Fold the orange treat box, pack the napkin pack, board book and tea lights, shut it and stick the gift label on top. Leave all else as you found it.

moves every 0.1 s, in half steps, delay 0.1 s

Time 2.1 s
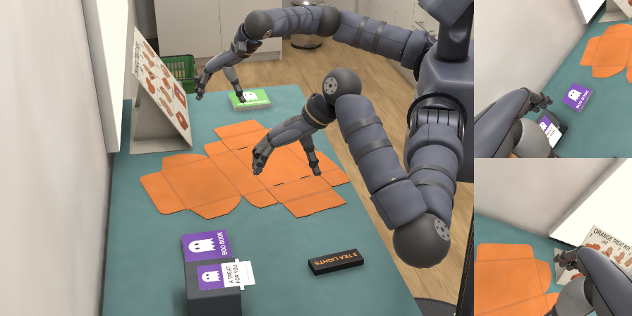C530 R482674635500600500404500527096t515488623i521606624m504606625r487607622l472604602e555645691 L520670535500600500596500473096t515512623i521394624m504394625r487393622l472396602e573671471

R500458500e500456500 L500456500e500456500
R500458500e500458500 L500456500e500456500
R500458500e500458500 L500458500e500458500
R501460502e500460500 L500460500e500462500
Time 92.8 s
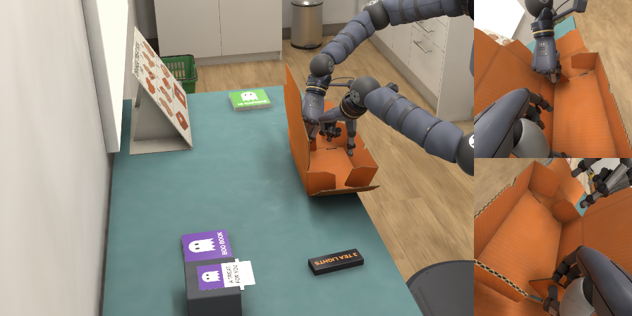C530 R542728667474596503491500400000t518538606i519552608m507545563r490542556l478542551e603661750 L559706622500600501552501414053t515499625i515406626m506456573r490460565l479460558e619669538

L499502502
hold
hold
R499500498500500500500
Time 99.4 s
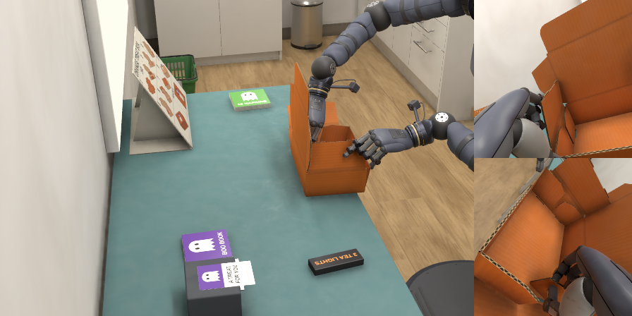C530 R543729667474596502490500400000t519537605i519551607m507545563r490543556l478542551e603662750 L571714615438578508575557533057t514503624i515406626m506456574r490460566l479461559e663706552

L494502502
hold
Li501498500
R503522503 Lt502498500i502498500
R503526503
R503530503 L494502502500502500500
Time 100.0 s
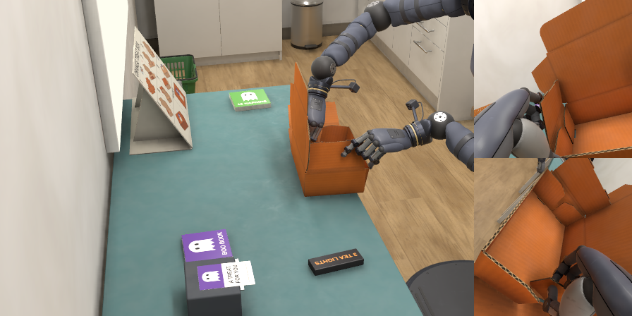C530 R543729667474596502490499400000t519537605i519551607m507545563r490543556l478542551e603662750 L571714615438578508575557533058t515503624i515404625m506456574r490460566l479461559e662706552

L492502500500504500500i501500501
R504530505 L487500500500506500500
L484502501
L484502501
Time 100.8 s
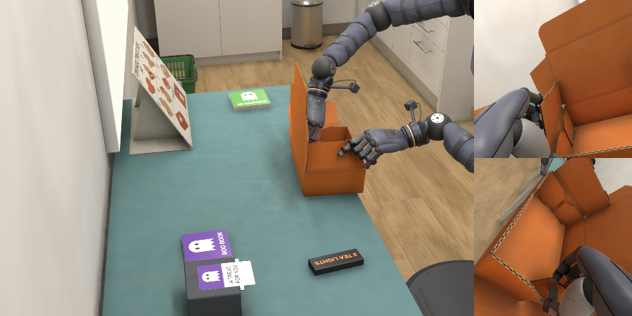C530 R543729667473596502490499400000t519537605i519551607m507545563r490543556l478542551e603663750 L568713615438578510576557531058t515503624i515404626m506456574r490460566l479461559e661705551

L482510510492556488500e466438414
L481510508491550484500t500498501e461440428
L486508510492534481500e460454458
R504522505 L488510514494526479500e456462474
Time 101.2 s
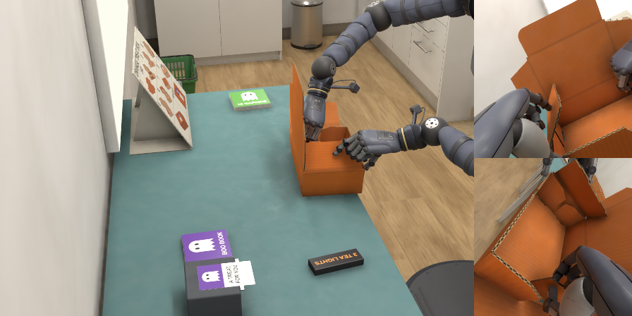C530 R543729667473596502490500400000t518537605i519551607m507545563r490543556l478542551e603663750 L567715616450583524586551504056t516502625i515405626m506456574r490460566l479461559e655696539

R503516503 L485512513491522478500i502499500
R501508502 L486512510490518474500t499499500
R500502500 L488514508489514472500i501499500
R500502500 L490516507487510472500
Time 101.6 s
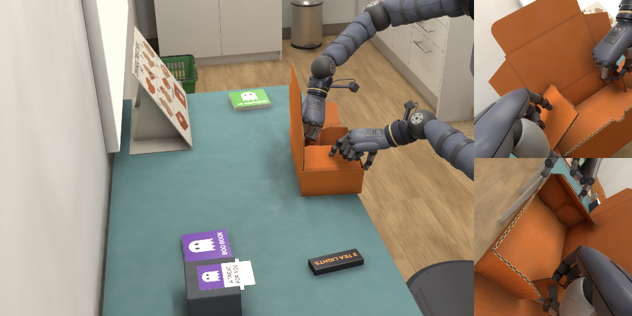C530 R543729667474597503490500400000t518537605i519551608m507545563r490543556l478542551e603662750 L565716619468592524593535488057t515502625i516404625m506456574r490460566l479461559e646688534

L492514507485508471500
L493514504485504471500t500501500
L493516504487500471500
L492516502487498472500
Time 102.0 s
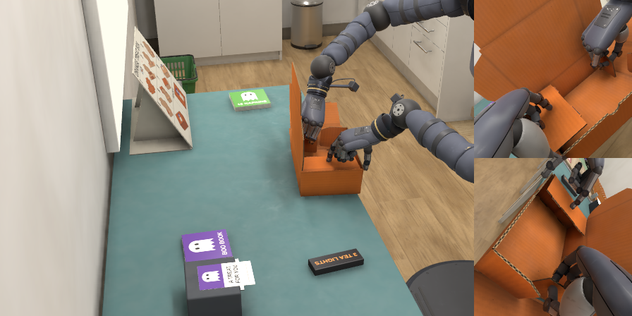C530 R543729667475597503490500400000t518537605i519551608m507545563r490543556l478542551e603662750 L564719620488598516597515481057t515502625i516404626m506456574r490460566l479461559e635684537

R502504499 L494514500488496474500i500499500
R502514499 L495512497489494476500
R504522501 L496514495487490477500
R504524501 L496514495487486479500i499501500
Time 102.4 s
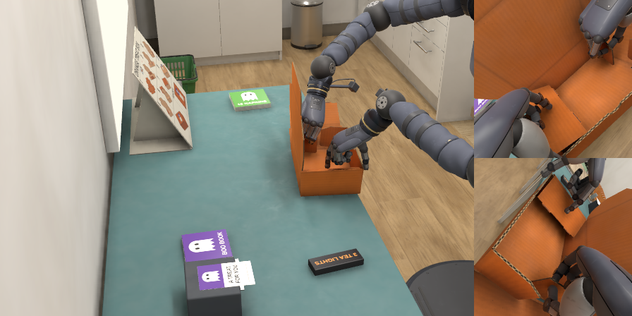C530 R543729667474597502490500400000t518537605i519551608m507545563r490543556l478542551e603662750 L564721620506600507599495485058t515502625i516402625m506456574r490460566l479461559e627682542

L494514494490484480500e473494523
L495514491491484484500i498503500
L499512490490486486500
L519508492483502493500i498504500
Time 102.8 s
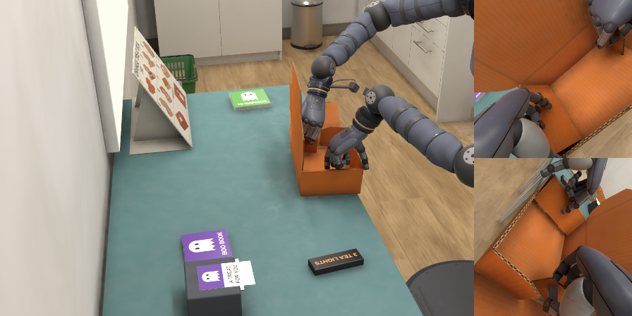C530 R543729667474596502490499400000t518537605i519551608m507545563r490543556l478542551e603662750 L564723618518598501598482496059t515502625i516401625m506456574r490460566l479461559e621681547

L535502498479520498500
L525500499485518498500i498504501
Li498504501
Li499505501
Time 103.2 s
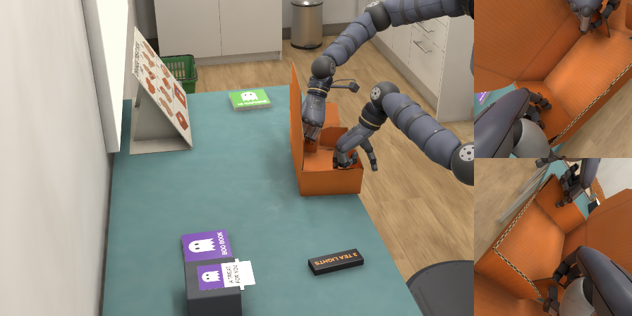C530 R543729667474596502490499400000t518537605i519551608m507545563r490543556l478542551e603662750 L569723618519597488597480489058t515502625i515403625m506456574r490460566l479461559e620680548

hold
L499504498498500501500
L509506495495502504500
L517508493492506507500
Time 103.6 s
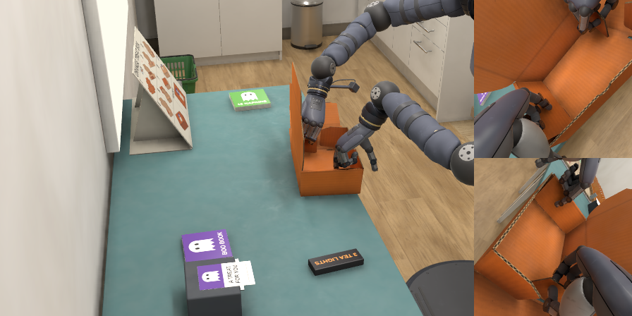C530 R543729667474596502490499400000t518537605i519551608m507545563r490543556l478542551e603662750 L570723618518597486597480488057t515502625i515404625m506456574r490460566l479461559e620680548

L517514495494504506500
L511518497i499504500
L506520498501498498500
L500520500503498497500
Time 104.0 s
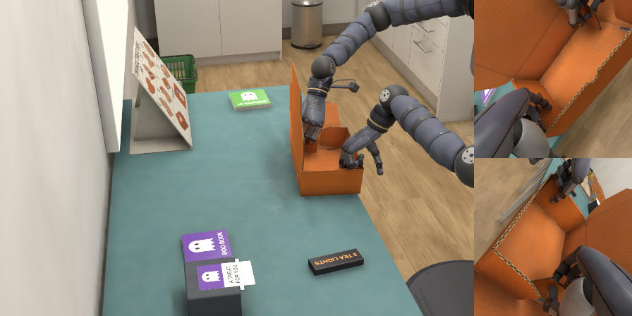C530 R543729667474596502490499400000t518537605i519551608m507545563r490543556l478542551e603662750 L573725617514597483598484486057t515502625i515405625m506456574r490460566l479461559e621681547

L500518500
Lr499500501
hold
Li499501501
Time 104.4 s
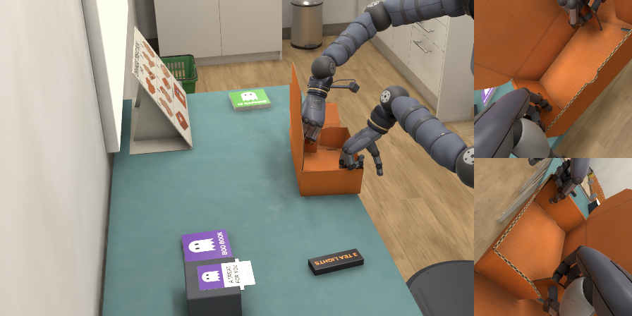C530 R543729667474596502490499400000t518537605i519551608m507545563r490543556l478542551e603662750 L573726617513598483598485487056t515502625i515406625m506456574r491460565l479461559e622682547

R504522501 Li498500501
R504514501 Lr499499501
R504506501t502516491i504484489
R504504499t500506497i501494496 Li498499499
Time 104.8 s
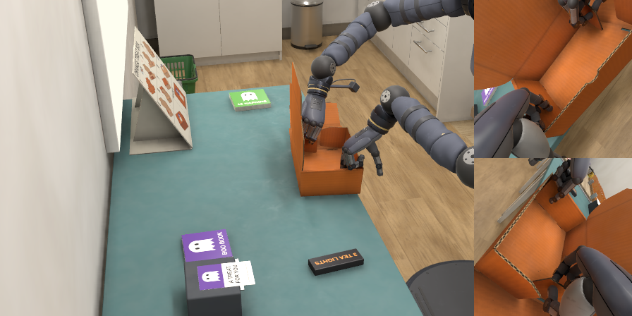C530 R543729667474597502490500400000t518537605i519551608m507545563r490543556l478542551e603662750 L573726617513598483598485487056t515502625i515407627m506456574r490460566l479461559e622682547

Rt500499500i500501500 Li498498499
Rt500498500i500502500 Lr499499502
Rt501496501i500504500 Li498497499
Rt500495500i499504500
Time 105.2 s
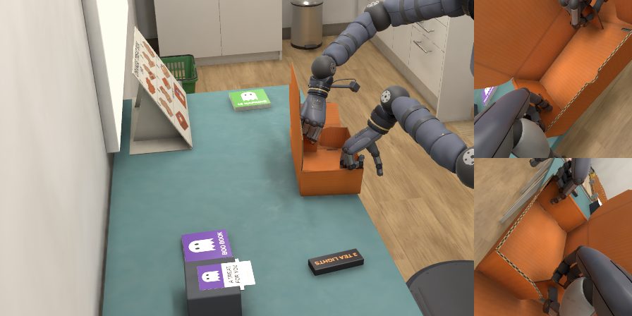C530 R544729667475597503491500400000t518536605i519553608m507545563r490543556l478542551e603662750 L573726617513598483598485487056t515502625i515406626m506456574r490460566l479460559e622682547

Rt499488501i498514500m500499506r500498504l500499504
Rt497481502i497521500r500499503l500499503 Li498497499
Rt497483509i497525508m500499509r500498506l501498505
Rt499482515i498526517m500500506r500499504l500500503 Li498498499
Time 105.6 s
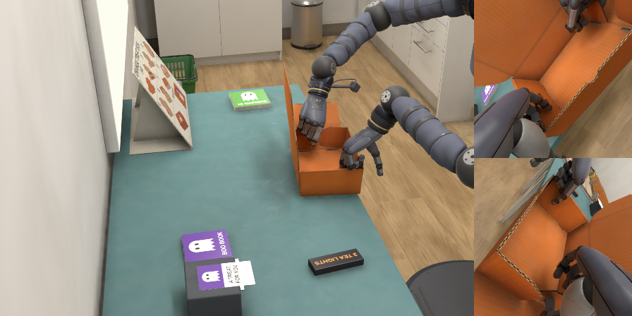C530 R544729667475597503491500400024t516519608i517571609m507544568r490542559l478541554e603662750 L573726617513598483598485487057t515502625i515404625m506456574r490460566l479460559e622682547

Rt498475514i499525514m500500504r500500504l500501503
Rt500480508r500500502l500500502
Rt500490502m500500501r500500502 Li499499499
Rt501497500r500500502
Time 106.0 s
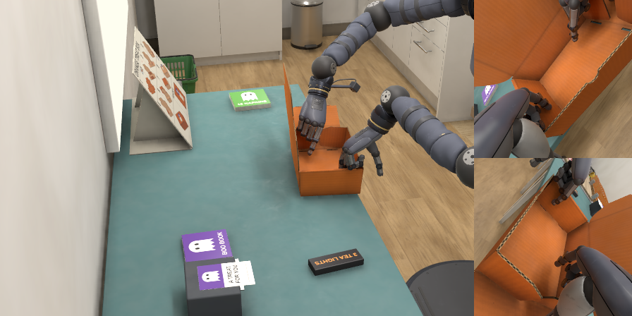C530 R544729667475597503491500400064t515493624i515600625m507543573r490541564l478540558e603662750 L573726617513598483598485487058t515502625i515403625m506456574r490460566l479460559e622682547

Rr500500502l501500501
Rr500499501 Li499500500
Rt500499500 Lr500499502
Rl500499501 Li499501501
R498496501
R504460501
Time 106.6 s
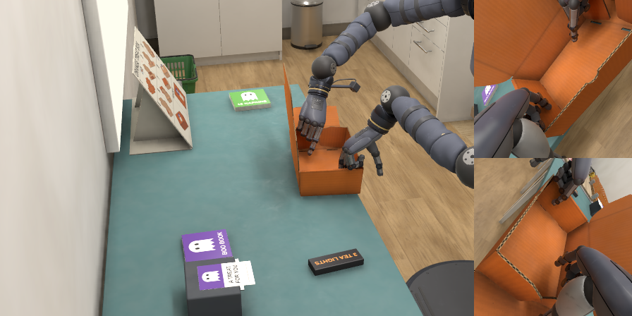C530 R544729667475597503491500400065t515492624i515601625m507543574r490540566l479539559e603662750 L573726617513598483598485487058t515502625i515403625m506456574r490460566l479460559e622682547

R512426498t500501500
R510440486500498494500
R507474475500496487500 Li499501500
R505490467500496485500e478492477
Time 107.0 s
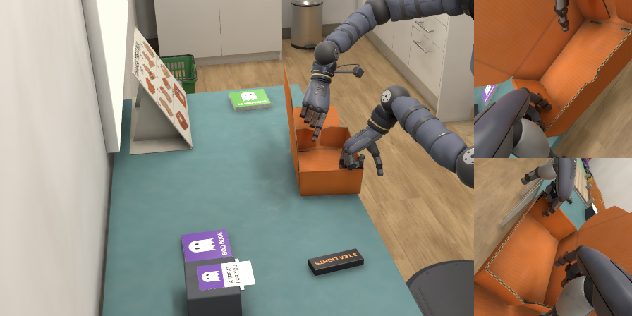C530 R547717666477597502492500400064t515493624i515601625m507543574r490540566l478539559e603658752 L573726617513598483598485487058t515502625i515403625m506456574r490460566l479460559e622682547

R503492468498496486500 Li499502500
R503496468498494486500 Lr499498501
R503498470500494485500
R501502468500496487500 Li500502501
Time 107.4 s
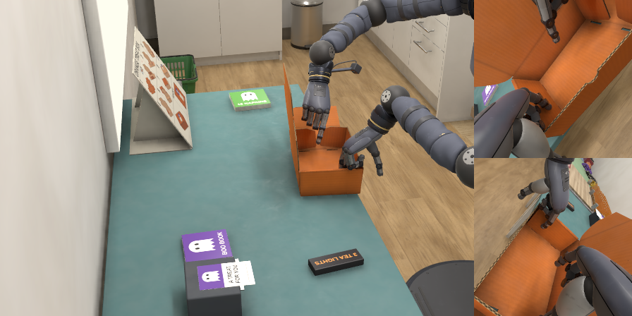C530 R549716659487599501496500400065t515493624i515601625m507543574r490540566l478539559e599657747 L573726617513598483598485487058t515502625i515403625m506456574r490460566l479460559e622682547

R499506469499496490500 Lr499499502
R500512471500496492500
R498516473500496494500 Li499502500
R496520474501496496500
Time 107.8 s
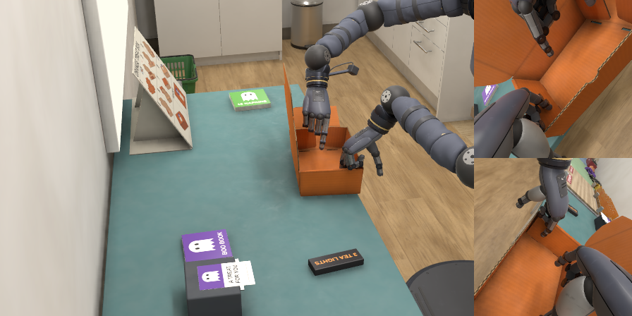C530 R550717652495600500499500400065t515493624i515601625m507543574r490540566l478539559e595659740 L573726617512598483598485487058t515502625i515404626m506456574r490460566l479460559e622682547

R496524472501496496500 Li499503500
R496524472499496496500
R494524473499496496500 Lr500499502
R495522476501496496500
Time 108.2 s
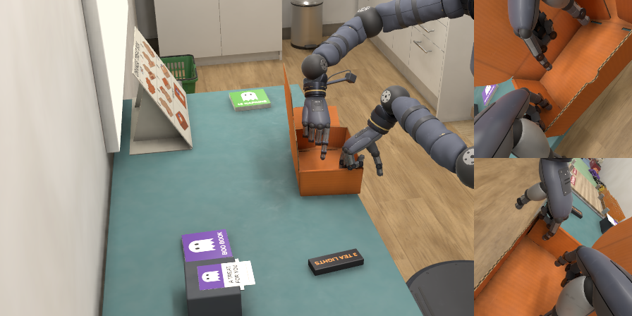C530 R549722646498600500502500400065t515493624i515601625m507543574r490540566l478539559e593662734 L573726617512598483598485487057t515502625i515404625m506456574r490460566l479460559e622682547

R496520480
R495514485499498498500
R497510490
Lr499499502
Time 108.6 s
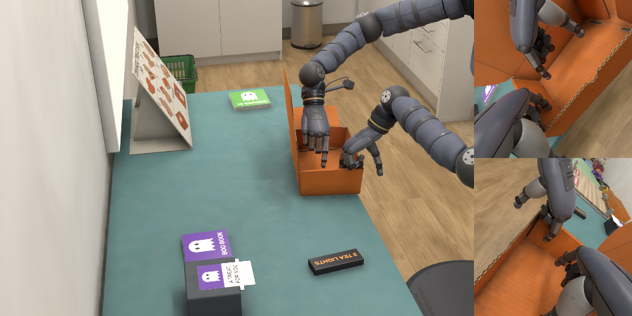C530 R549725642500600500504500400065t515493624i515601625m507543574r490540566l478539559e591664728 L573726617512598483598485487057t515502625i515404625m506456574r490460566l479460559e622682547

hold
R496502499
hold
Lr500499503
Rt500499500i501501500m499500504r500500501 Li499502500
Rt500498500i503503500m499503521r499499514l501499504
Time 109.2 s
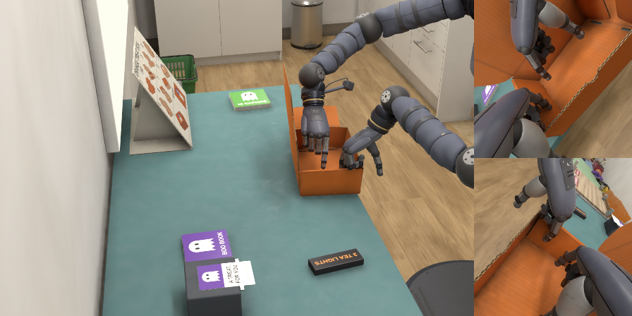C530 R549725642500600500504500400065t515493624i515601625m506543574r490540566l478539559e591664728 L573726617512598483598485487057t515502625i515404625m506456574r490460566l479460559e622682547

Rt500497499i505504499m498525542r498511539l501501526
Rt500497499i505503499m498549543r496542552l497524546 Lr499499502
Rm499556526r498567537l492559538
Rm500532508r500549514l493561514
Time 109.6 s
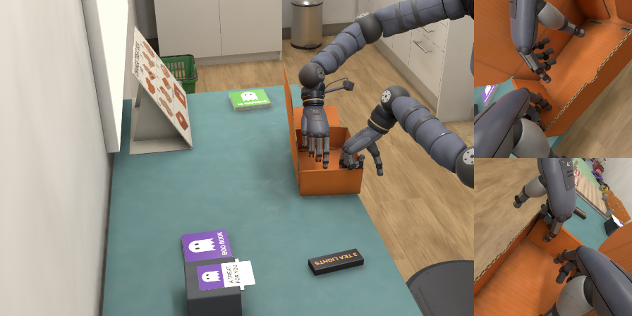C530 R549725642500600500504500400088t515489623i520605624m504579623r487565617l477551601e591664728 L573726617512598483598485487057t515502625i515404625m506456574r490460567l479460559e622682547

Rm500518500r501526499l497534497 Lr499498501
Rt500499500r500509498l500512495
Rl500506497
Rm500501500r500502500
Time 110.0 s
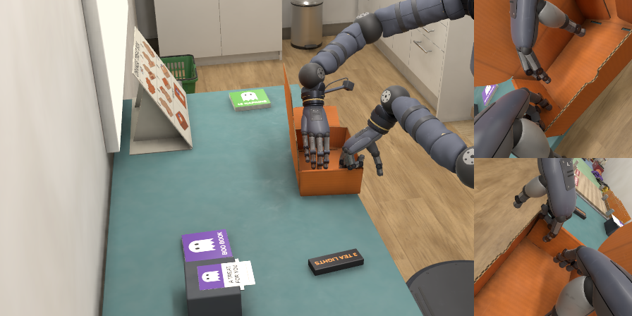C530 R549725642500600500504500400096t515488623i521605624m504606625r488606621l472601604e591664728 L573726617513598483598485487057t515502625i515404625m506456574r490460566l479460559e622682547

R498504499498500499500t500505501i500496501m500495500r500495500l500499501
R500514492489500499500t500507502i500492502m500498500
R500524485481500499500t500503501i500497501m500496500
R499530484479500498500
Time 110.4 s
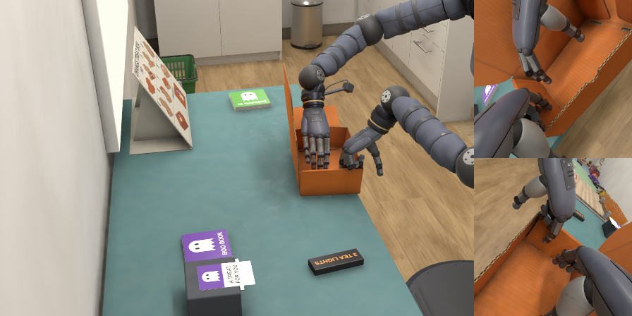C530 R549727640500600495504495400094t515493624i521600625m504603625r488602621l472601604e592666728 L573726617513598483598485487057t515502625i515404625m506456574r490460566l479460559e622682547

R500526479480500498500e512528492
R501520470489500499500e502514485
R500516466
R499518477 Lr500499502
